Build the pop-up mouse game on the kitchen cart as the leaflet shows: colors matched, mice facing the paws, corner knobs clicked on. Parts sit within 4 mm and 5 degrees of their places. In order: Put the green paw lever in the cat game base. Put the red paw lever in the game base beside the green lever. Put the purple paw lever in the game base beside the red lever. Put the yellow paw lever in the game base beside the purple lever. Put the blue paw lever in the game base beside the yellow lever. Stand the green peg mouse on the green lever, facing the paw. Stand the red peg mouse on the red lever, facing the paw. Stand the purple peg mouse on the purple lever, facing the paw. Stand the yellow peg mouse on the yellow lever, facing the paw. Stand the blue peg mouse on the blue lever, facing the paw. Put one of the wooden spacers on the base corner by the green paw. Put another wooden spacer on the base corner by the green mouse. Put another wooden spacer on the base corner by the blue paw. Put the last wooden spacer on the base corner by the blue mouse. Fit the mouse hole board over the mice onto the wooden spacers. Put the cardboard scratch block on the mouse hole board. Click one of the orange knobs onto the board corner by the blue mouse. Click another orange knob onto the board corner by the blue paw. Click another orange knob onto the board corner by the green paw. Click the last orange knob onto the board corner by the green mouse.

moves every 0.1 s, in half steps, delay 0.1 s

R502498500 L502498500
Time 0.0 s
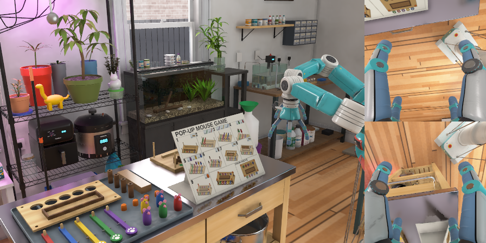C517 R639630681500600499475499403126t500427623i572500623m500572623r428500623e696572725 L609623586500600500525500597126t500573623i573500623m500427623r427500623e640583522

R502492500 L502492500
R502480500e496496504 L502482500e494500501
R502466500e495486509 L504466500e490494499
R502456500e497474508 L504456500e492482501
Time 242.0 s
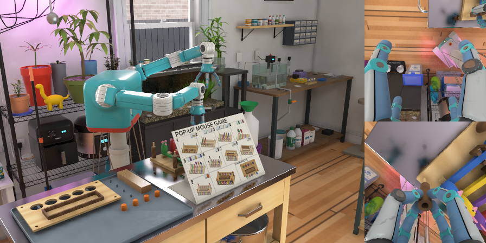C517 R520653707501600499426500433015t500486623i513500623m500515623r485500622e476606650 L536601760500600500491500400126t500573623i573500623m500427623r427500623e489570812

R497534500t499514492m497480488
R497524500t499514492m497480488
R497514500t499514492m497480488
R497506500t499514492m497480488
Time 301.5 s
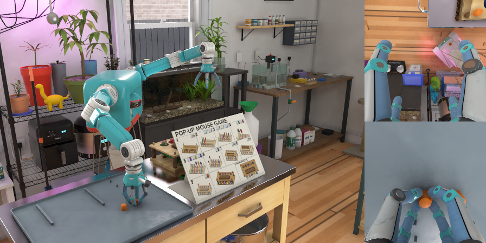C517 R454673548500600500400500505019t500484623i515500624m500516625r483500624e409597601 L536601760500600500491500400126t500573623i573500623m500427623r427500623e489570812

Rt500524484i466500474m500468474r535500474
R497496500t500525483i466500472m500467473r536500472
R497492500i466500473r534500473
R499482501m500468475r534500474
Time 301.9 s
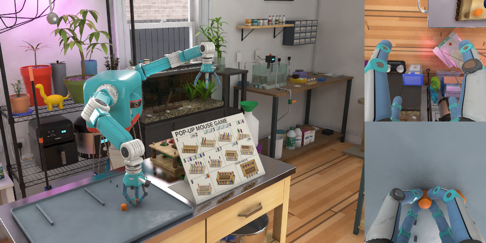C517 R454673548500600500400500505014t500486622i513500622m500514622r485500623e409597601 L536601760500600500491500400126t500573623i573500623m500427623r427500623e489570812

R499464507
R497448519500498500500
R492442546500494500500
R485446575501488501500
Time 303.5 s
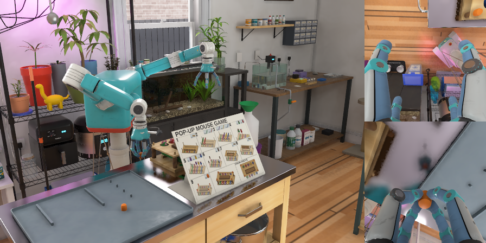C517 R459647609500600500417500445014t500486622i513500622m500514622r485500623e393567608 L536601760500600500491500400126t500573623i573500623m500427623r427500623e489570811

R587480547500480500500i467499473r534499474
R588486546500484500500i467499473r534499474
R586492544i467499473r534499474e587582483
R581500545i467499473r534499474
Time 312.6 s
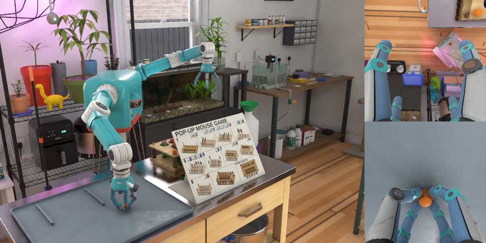C517 R445672540500600500400500505018t500484622i516500623m500515623r484500623e409601600 L536601760500600500491500400126t500573623i573500623m500427623r427500623e489570812

R499466513t500524484i466500474m500466473r534500474
R499452528500498500500m500468475r531500476
R505450555500492500500m500469476r530500477
R509458580501488499500t500522485i468500477m500473480r526500481
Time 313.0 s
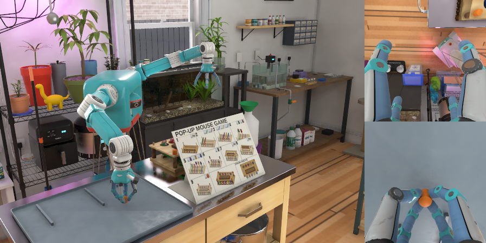C517 R445664547500600500400500502014t500484622i516500622m500512621r488500621e403589601 L536601760500600500491500400126t500573623i573500623m500427623r427500623e489570811

R507468594501484499500t500519489i473500483m500478486r521500487
R509476601503480500500t500521487i470499479m500475483r524499484
R509478601501476501500t500523485i467499475m501472479r527499480
R509480601500474500500t500524484i466499474m501470478r529499479e474452520
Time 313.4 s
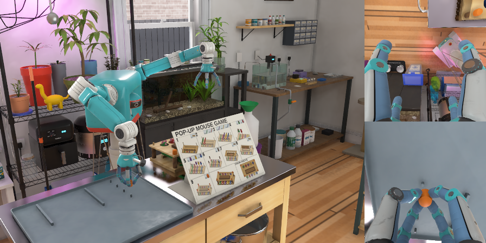C517 R448659568500600499401500488015t500484622i516500622m500512621r488500621e395572606 L536601760500600500491500400126t500573623i573500623m500427623r427500623e489570811

R511480603501474499500i466499474m501471478r528499479
R511480603503472500500t500520488i471499480m501476484r523499485
R509480601503472500500t500517490i474499483m501480487r519499488
R511480603501470499500i474499483m501480487r519499488
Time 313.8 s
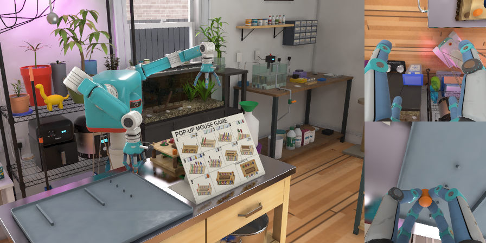C517 R450655591500600500406500467015t500484622i516500622m500512621r488500621e391564610 L536601760500600500491500400126t500573623i573500623m500427623r427500623e489570812

R512478601501472499500i474498483m501480487r519498488
R512472598501474501500i474498483m502479487r520498488
R515468598501474501500i474498483m502479487r520498488
R517466595501474499500t500518490i474498483m502479488r520498488
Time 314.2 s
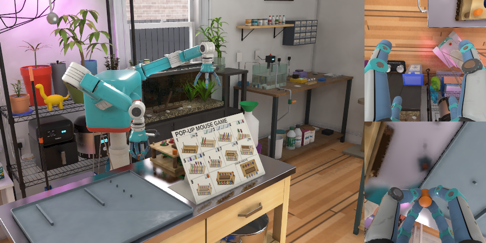C517 R453649613500600499415500448015t500484622i516500622m500513622r487500621e390561612 L536601760500600500491500400126t500573623i573500623m500427623r427500623e489570812

R519468597501478499500i474498483m502479488r520498488
R520470598501480501500i474498483m502479487r520498488
R520478598501484501500i474498483m502479487r520498488
R520488598501490499500i474498483m502479487r520497488
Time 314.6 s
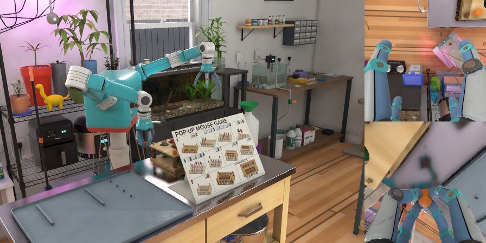C517 R457644634500600500424499435015t500484622i516500622m500513622r487500621e394567608 L536601760500600500491500400126t500573623i573500623m500427623r427500623e489570812

R520496598501494499500i474497483m503479487r520497488
R519500597i474497483m503479487r520497488
R516508576t501518489i474497483m503479487r520497488
R510514552i474497483m503479487r520497488
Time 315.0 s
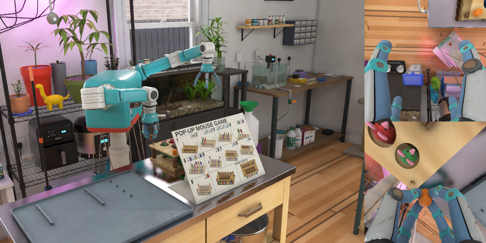C517 R462644654500600500426500433015t500484622i516500622m500513622r487500621e412588602 L536601760500600500491500400126t500573623i573500623m500427623r427500623e489570812

R503510527i474497482m503480487r520497488
Ri474497482m503480487r519497488
Ri473497482m503480487r519497488
Rt501519489i474497483m503480488r519497489
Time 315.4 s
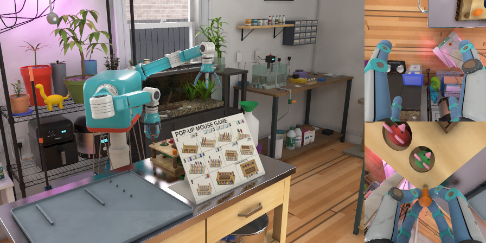C517 R462646657500600500425500433015t500484622i516500622m500513622r487500622e416593602 L536601760500600500491500400126t500573623i573500623m500427623r427500623e489570812

Rt501519489i473497483m503480488r519497489
Rt501519489i473497483m503480488r519496489
R497500500t501519489i473497482m503480488r519496489
Rt501519489i473497482m503480488r519496489
Ri473497482m503480488r519496489
Rt501519488i473496481m503480488r519496488
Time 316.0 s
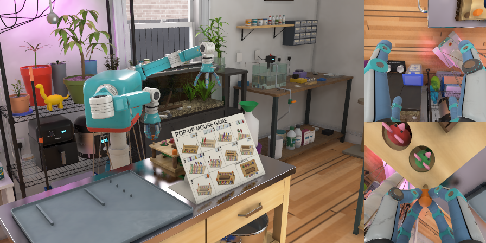C517 R462646657500600500425500433015t500484622i516500622m500513622r487500622e416593602 L536601760500600500491500400126t500573623i573500623m500427623r427500623e489570812

Rt501519488i473496481m503481488r519496488
Rt501519488i473496481m504481488r519496488
R500500500t501519488i473496481m504481488r519496489
R499504499500500497500t501519488i473496481m504481488r519496489
R497508497498500496500t501519488i473496481m504481488r518496489
R497510500t501519488i473496481m504481488r518496489
R497512500t501520488i473496481m504481489r518496489
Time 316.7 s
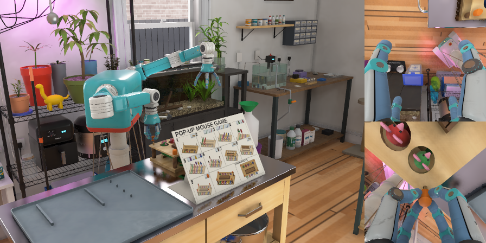C517 R462648657502600499425501433015t500484622i516500622m500513622r487500622e415593602 L536601760500600500491500400126t500573623i573500623m500427623r427500623e489570812

R500512500t501520488i473496481m504481489r518496489
R500508500t501520488i472496481m504481489r518495489
R497506500t501520488i472496481m504481489r518495489
R497506500t501521487i471496480m504480488r520495488
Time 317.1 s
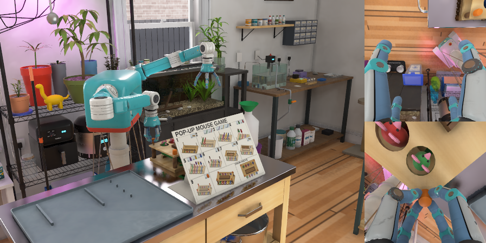C517 R462651657502600499425501433015t500484622i516500622m500513622r487500622e415595602 L536601760500600500491500400126t500573623i573500623m500427623r427500623e489570812

R499502501t501521487i471496479m504480488r520495488
Rt501521487i471496479m504480488r520495488
Rt501521487i471496479m504480488r519495488
Rt501521486i471496479m504480488r519495488
Rt501521486i471496479m504480488r519495488
Rt501521487i471496479m504480488r519495489
R499502501t501521487i470496479m504480488r519495489
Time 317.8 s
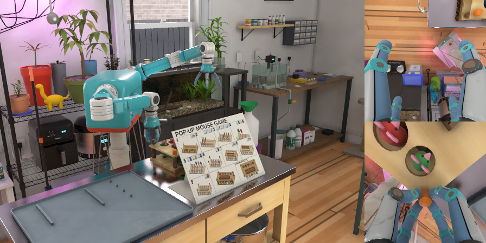C517 R462652657502600499425501433015t500484622i516500622m500513622r487500622e415595602 L536601760500600500491500400126t500573623i573500623m500427623r427500623e489570812

R499506501t501521486i470496478m504480488r519495488
R499510501t501522485i469496477m504479487r521495487
R499514501t501524483i466496473m504476484r524495484
R499514501t501526481i464496470m504473481r527495481
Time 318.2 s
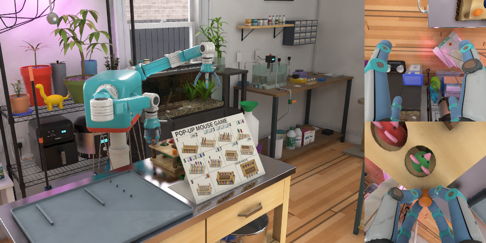C517 R463653657502600499425501433015t500484622i516500622m500513622r487500622e416596601 L536601760500600500491500400126t500573623i573500623m500427623r427500623e489570812

R497516500t501524483i466496473m504473481r526495482
R499514501t501524483i466496472m504473481r526495482
R499514501t500523485i467500475m500469475r530500476
hold
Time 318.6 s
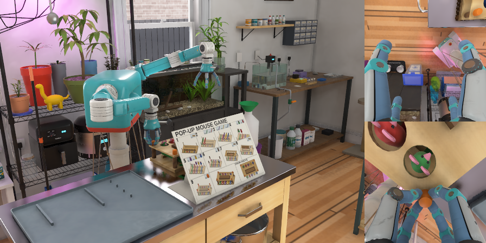C517 R462654657502600499425501433014t500485621i516500622m500512621r488500621e415596601 L536601760500600500491500400126t500573623i573500623m500427623r427500623e489570812

hold
R500508500m500470477r528500478
R500502500500500500500
R500496500
R500492500
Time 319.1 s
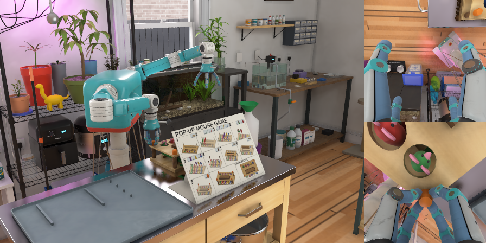C517 R462654657503600499425501433013t500484622i516500622m500511621r489500620e415596601 L536601760500600500491500400126t500573623i573500623m500427623r427500623e489570812

R500492500
R500492500
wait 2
R500496500t500513494i481500490m500483490r516500491
R499498501t500499500i499500500m500499500r501500500
Rt500499500i501500500m500501500r499500500
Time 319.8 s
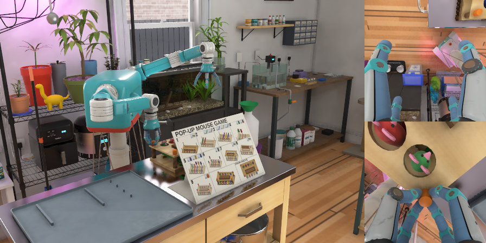C517 R462654657503600499425501434015t500483622i517500623m500512622r488500621e415596601 L536601760500600500491500400126t500573623i573500623m500427623r427500623e489569812

R499494501t500498500i502500500m500502500r498500500
R500472500t500497499i503500499m500503499r497500499
R499446499t500492500i507500499m500511500r490500500
R493426486t500482501i516500500m500521501r480500502
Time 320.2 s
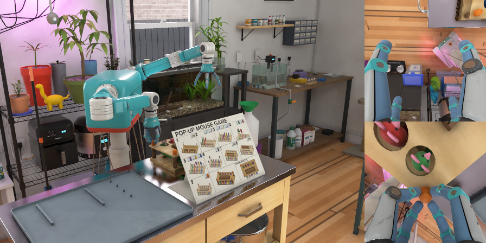C517 R462648657503600499425501434024t500479622i521500622m500516621r484500620e415593602 L536601760500600500491500400126t500573623i573500623m500427623r427500623e489570812

R490420472t500480501i520500501m500525501r475500502
R484424454m500519501
R479430442
R476436436499500501500r494500500e409396542
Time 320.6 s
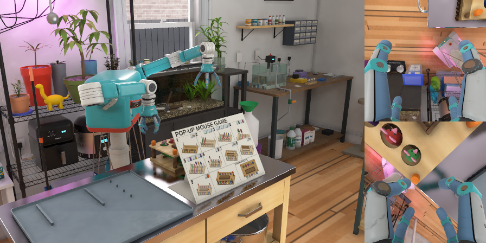C517 R459631647503600499425501433067t500460623i539500623m500540623r461500623e400573605 L536601760500600500491500400126t500573623i573500623m500427623r427500623e489570812

R478440435t500499500i502500500e419418546
R481450440
R484462451
R490478472
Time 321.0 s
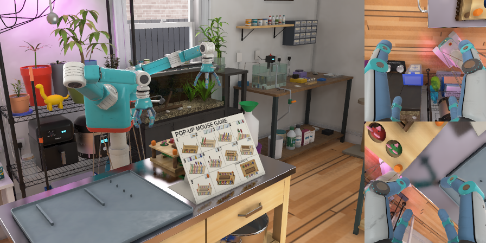C517 R455621635502600499425501433069t500459623i541500623m500541623r459500623e385559614 L536601760500600500491500400126t500573623i573500623m500427623r427500623e489570811

hold
hold
R499498501
hold
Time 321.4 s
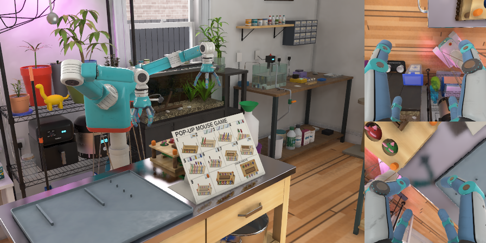C517 R455620634502600499425501433069t500459623i541500623m500541623r459500623e384559615 L536601760500600500491500400126t500573623i573500623m500427623r427500623e489570812

hold
hold
hold
hold
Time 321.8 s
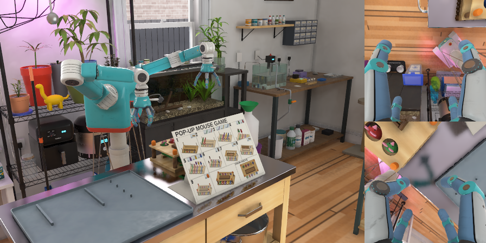C517 R455620634502600499425501433069t500459623i541500623m500541623r459500623e384559615 L536601760500600500491500400126t500573623i573500623m500427623r427500623e489570812

hold
hold
hold
hold
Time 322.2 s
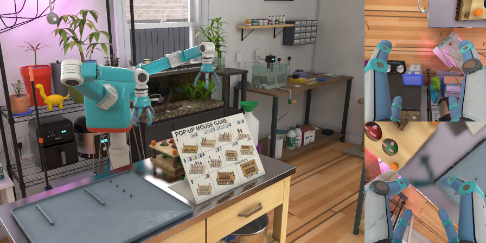C517 R455620634502600499425501433069t500459623i541500623m500541623r459500623e384559615 L536601760500600500491500400126t500573623i573500623m500427623r427500623e489570812

done
